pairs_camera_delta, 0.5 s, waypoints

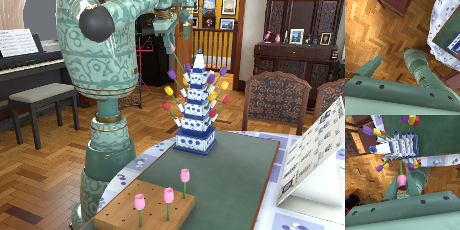R -7 -247 1075, 16 77 62, -34 63 -70, 24. L 79 -423 1578, -1 94 34, -14 34 -93, 110. Base. Camera 568, 1 -94 -34

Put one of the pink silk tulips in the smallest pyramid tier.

R: position x=+14 y=+24 z=+14 rotation rx=-0.1 ry=+0.3 rz=-0.2 grip=-5 | L: position x=+0 y=+0 z=+0 | base forward=+0 left=+0 turn_left=+0.0
